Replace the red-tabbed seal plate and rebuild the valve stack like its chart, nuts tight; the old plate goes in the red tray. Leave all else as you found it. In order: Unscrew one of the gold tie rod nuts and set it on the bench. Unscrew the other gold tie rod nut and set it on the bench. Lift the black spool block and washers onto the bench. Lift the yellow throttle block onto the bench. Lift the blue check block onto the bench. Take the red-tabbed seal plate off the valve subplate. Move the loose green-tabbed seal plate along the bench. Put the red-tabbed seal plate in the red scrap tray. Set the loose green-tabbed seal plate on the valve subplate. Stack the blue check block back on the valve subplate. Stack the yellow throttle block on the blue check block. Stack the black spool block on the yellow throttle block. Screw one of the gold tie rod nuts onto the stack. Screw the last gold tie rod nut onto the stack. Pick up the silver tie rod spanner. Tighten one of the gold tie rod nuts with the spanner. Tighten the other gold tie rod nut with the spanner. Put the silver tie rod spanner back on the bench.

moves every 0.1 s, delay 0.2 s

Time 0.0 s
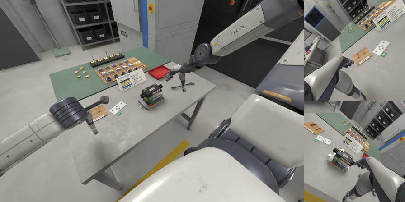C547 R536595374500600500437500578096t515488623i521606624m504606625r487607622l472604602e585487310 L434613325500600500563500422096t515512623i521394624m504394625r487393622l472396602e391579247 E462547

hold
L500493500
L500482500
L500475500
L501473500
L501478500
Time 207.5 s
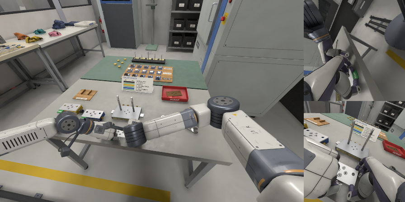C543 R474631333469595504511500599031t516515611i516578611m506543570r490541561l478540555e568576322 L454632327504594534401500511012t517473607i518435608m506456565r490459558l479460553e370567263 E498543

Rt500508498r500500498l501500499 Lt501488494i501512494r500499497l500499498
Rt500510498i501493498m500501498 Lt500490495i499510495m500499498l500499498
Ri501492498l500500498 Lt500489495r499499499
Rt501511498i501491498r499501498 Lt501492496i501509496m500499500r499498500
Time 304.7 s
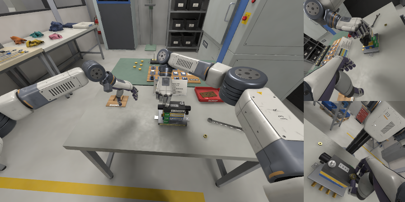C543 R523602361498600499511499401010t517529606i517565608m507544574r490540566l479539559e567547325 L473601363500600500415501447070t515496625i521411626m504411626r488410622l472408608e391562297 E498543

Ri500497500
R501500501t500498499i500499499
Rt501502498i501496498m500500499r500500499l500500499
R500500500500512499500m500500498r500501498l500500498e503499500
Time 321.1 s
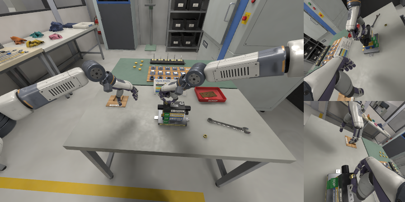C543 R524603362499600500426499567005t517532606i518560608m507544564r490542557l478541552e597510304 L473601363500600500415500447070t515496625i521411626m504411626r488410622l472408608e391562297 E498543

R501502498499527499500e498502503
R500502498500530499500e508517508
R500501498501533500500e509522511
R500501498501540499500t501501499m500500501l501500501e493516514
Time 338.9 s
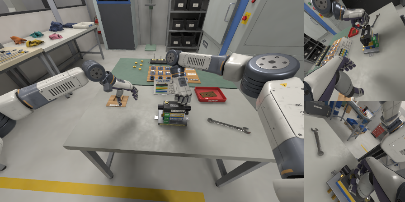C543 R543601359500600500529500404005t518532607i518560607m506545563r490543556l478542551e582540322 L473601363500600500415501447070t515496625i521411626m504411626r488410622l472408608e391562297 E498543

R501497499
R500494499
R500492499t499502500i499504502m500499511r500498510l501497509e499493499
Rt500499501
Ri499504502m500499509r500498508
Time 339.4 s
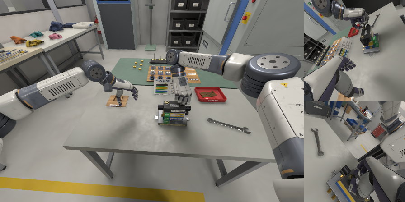C543 R543600359500600499529499404000t518536605i519555606m506545563r490543556l478542551e582539322 L473601363500600500415501447070t515496625i521411626m504411626r488410622l472408608e391562297 E498543

Rm500500502l500500502
Rm500500501
Rt499494500i499506499
R500499502500499500500t499492502i499507500
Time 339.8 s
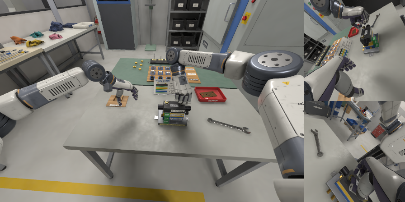C543 R543599359500600499529499404003t518534606i518560608m506543573r490540566l479539560e582538322 L473601363500600500415501447070t515496625i521411626m504411626r488410622l472408608e391562297 E498543

R501500503501499500500i499506500
Rt500497500
R500501501
R500503501
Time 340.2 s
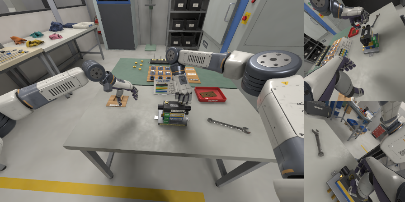C543 R543599360500600500530500405013t517527608i517566608m506543574r490540566l479539560e582539322 L473601363500600500415501447070t515496625i521411626m504411626r488410622l472408608e391562297 E498543

R500506500
R500507500
R500506500
hold
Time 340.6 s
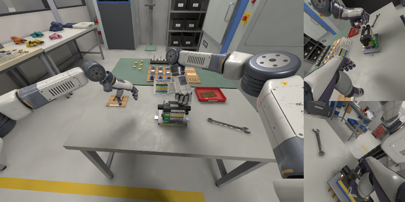C543 R543600360500600500530500405014t517527606i517567608m506543574r490540566l479539560e582540322 L473601363500600500415501447070t515496625i521411626m504411626r488410622l472408608e391562297 E498543

R500502500
hold
hold
hold
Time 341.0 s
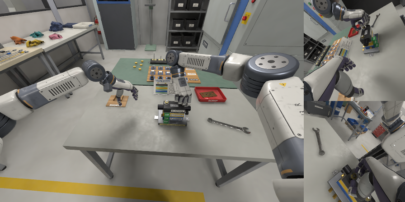C543 R543602360500600500530500405014t517527606i517567608m506543574r490540566l479539560e582540322 L473601363500600500415501447070t515496625i521411626m504411626r488410622l472408608e391562297 E498543

Rt500505500i500495500
hold
Ri501495500
Ri500496500
Rt500501500
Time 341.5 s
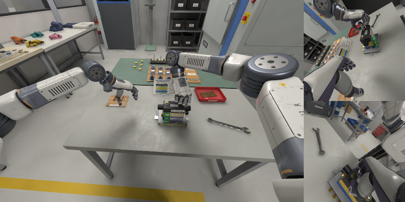C543 R543602360500600500530500405009t517530607i518564608m506543574r490540566l479539560e582540322 L473601363500600500415501447070t515496625i521411626m504411626r488410622l472408608e391562297 E498543

Rt500498500i500499499
Rt500502498i501495497m500500499r500500499l500500499
Rt501508496i502489494m500500497r500500497l500500497
Rt502513493i503485491l501500497
Rt502509496i503487493m500500497r500500497
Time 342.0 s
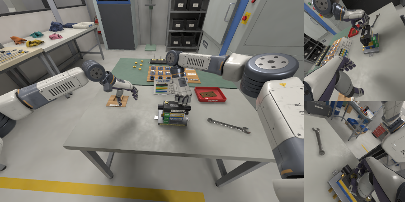C543 R543602360500600500530500405004t517533605i518561608m506543573r490540565l479539559e582540322 L473601363500600500415501447070t515496625i521411626m504411626r488410622l472408608e391562297 E498543

R500500501500508500500t501511495i503486493m500500497r500500497l501501497
R500500501500524500500t501510495m500500497
R501501502500540500500t500509496i501487494m500500497r500500497e517504496
R501501502500551500500t500508496i500489494m500500497r500500497l500500498
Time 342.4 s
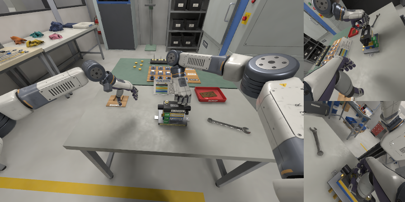C543 R543602360500600501516501401004t518533606i520561609m506544569r491540561l479540555e584541322 L473601363501600500415501447070t515496625i521411626m504411626r488410622l472408608e392562297 E498543

R501501502500557500500t500506497i500490495m500500497l500500498e537499486
R501501502500559501500t500505497i501491495m500500497r499501498l500500498
R501501502500558500500t500504498i501492496m500500497r499501498l500501498e547496475
R501501502500559500500t500503498i501493496m500501498
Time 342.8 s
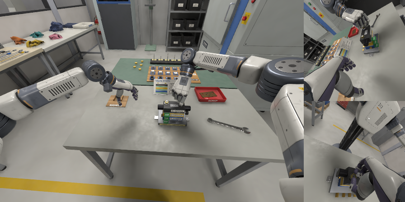C543 R543602361501600501442501419004t518533606i518561609m506544565r491540558l479540553e597541317 L473601363501600500415501447070t515496625i521411626m504411626r488410622l472408608e391562297 E498543

R501501501500559501500t500503499r500501499l500501499e545489467
R501501501501559501500t499502499m500501499r500502499
R501501501501555501500i501494497l500501499e529480469
R501501500501549501500
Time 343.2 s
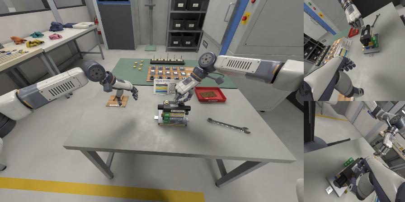C543 R544602361501600500400501490005t519533606i518561608m506545563r490541557l479541551e615537304 L473601363501600500415501447070t515496625i521411626m504411626r488410622l472408608e391562297 E498543

R501501500500544501500r500501499e506468481
R500501500500537501500
R500501500500528500500
R500501500500523500500
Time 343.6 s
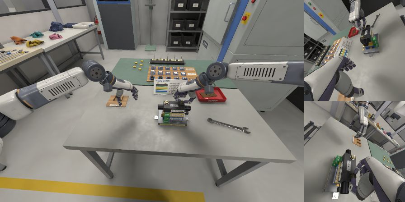C543 R544602361500600500415500552005t518533606i519561608m506545563r490543556l478542550e619524296 L473601363501600500415501447070t515496625i521411626m504411626r488410622l472408608e391562297 E498543

R500502500500522500500e482471498
R500502500500523500500e488483499
R500502500499524500500e493492501
R500502500499526500500e499502503
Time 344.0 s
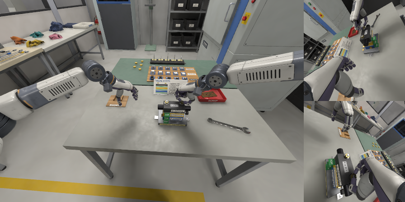C543 R544602361500600501436500577005t517533606i519561608m506545563r490543556l478542550e613513294 L473601363500600500415501447070t515496625i521411626m504411626r488410622l472408608e391562297 E498543

R500502500500528500500e504513506
R500501501501528500500e507520508
R500502501500533500500e504527514
R500502501500546500500e495532523
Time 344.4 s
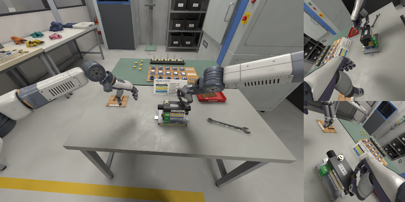C543 R544602360500600500469500595005t517533606i519561609m506545563r490543556l478542550e614517296 L473601363500600500415501447070t515496625i521411626m504411626r488410622l472408608e391562297 E498543

R500501500500556500500
R500501500500559499500
R500501500499559499500
R500502500499558499500e453502528
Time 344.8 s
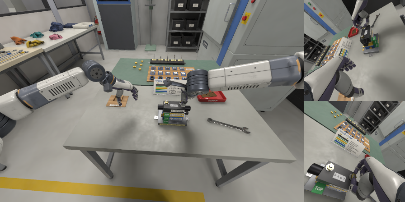C543 R544602360499600500531500595005t517533606i519560608m506545563r490543556l478542550e611524303 L473601363500600500415500447070t515496625i521411626m504411626r488410622l472408608e391562297 E498543

R499502500499559499500
R499502500500559499500e456504520
R499502501499555500500
R499501501499549500500
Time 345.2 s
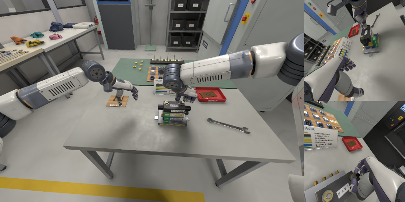C543 R544602360500600501595500530005t517533606i519560608m506545563r490543556l478542550e588525316 L473601363500600500415501447070t515496625i521411626m504411626r488410622l472408608e391562297 E498543

R499502500499536500500t501501499i500497498e483510508
R499502500499518500500t501500500i500499500
Rt500498500i500502500
R500501500498499501500t500495501i500504500
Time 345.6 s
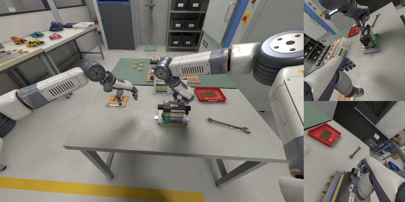C543 R544602360501600502598499480005t516533606i518561608m506545563r490543556l478542550e580527319 L473601363500600500415501447070t515496625i521411626m504411626r488410622l472408608e391562297 E498543

R500501500498491501500t500492502i500508500m500499502r500499502l500499501
R500500499499478500500t500495500i499506499m500499506r500498504l500499503
R500499499500464500500i499503500r500498507l501498506
R501499500500452500500m500500506l500499504e524488488
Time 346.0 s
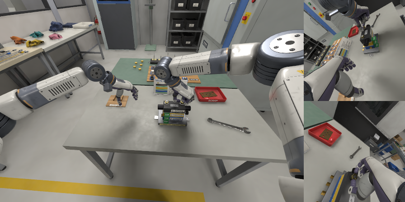C543 R544602360500600500599500489014t516527607i518566608m506544564r490542556l478541551e581527319 L473601363500600500415501447070t515496625i521411626m504411626r488410622l472408608e391562297 E498543

R502500500500445500500t501501500m500500506
R502500500500443500500m500500505r500500502l500500502e539492480
R501501501499442500500r500500502
R500500501499443500500r500500502e545501474
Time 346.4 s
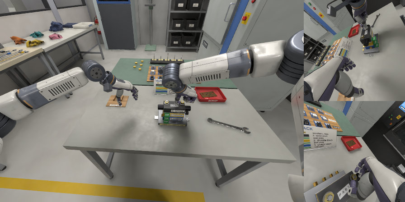C543 R544602360500600500576500565014t517526606i517568608m506544573r490541563l478540556e595523312 L473601363501600500415501447070t515496625i521411626m504411626r488410622l472408608e391562297 E498543

R500500501500443500500m500500501r500500502l500500502
R500500501500444501500e544510470
R501501501500448501500
R501500501500456501500
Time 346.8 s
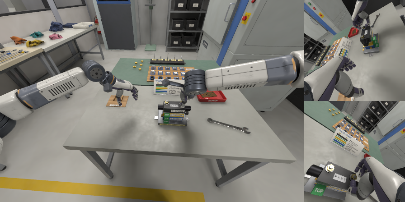C543 R544602360501600500513500599014t517527606i517568608m506544574r490541565l478540558e609524304 L473601363501600500415501447070t515496625i521411626m504411626r488410622l472408608e391562297 E498543

R500500502500462501500l501499501e516506486
R500500502499465501500
R500499502500467500500e509513496
R500500501500467500500e512529499
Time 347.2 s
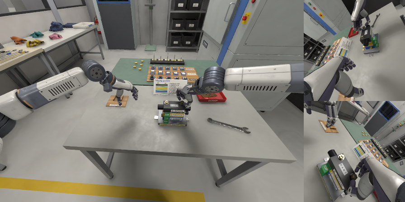C543 R544602361500600500446501584014t517527606i517568608m506544574r490541566l479539560e622528295 L473601363500600500415501447070t515496625i521411626m504411626r488410622l472408608e391562297 E498543

R500501501500467500500e510540503
R500501501500464500500e504541507
R500500500500459500500
R499500500500455500500
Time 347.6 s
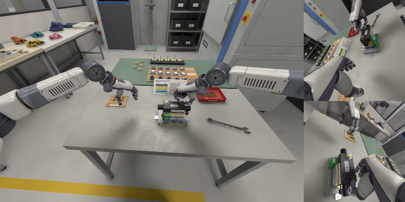C543 R544602361501600500413501550014t517527606i517568608m506544574r490541566l479539560e625542296 L473601363500600500415500447070t515496625i521411626m504411626r488410622l472408608e391562297 E498543

R498500500500451500500
R498501500500445500500e468512531
R498500500500442500500
R498500500500442500500e454503534
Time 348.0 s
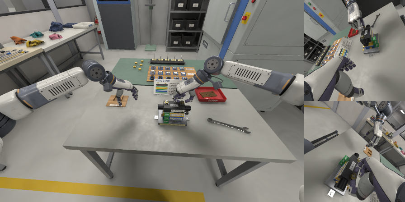C543 R544602361501600500402501481014t517527606i517568608m506544574r490541566l479539560e616550306 L473601363500600500415501447070t515496625i521411626m504411626r488410622l472408608e391562297 E498543

R499501499499442500500
R500500499500442499500e452497526
R500500499500442499500
R500499499501442498500t500504500i501495500e457484517
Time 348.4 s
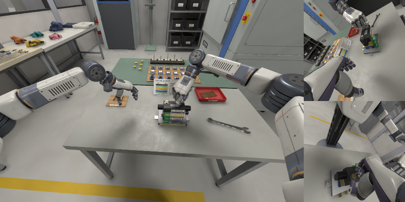C543 R543602360499600500449499414014t517527606i517568608m506544574r490541566l479539560e597551318 L473601363500600500415500447070t515496625i521411626m504411626r488410622l472408608e391562297 E498543

R500500499501448498500t500505500e464473511
R501499500501457498500i500494499e474475506
R502499500500474499500i500496500
R501500501500489499500
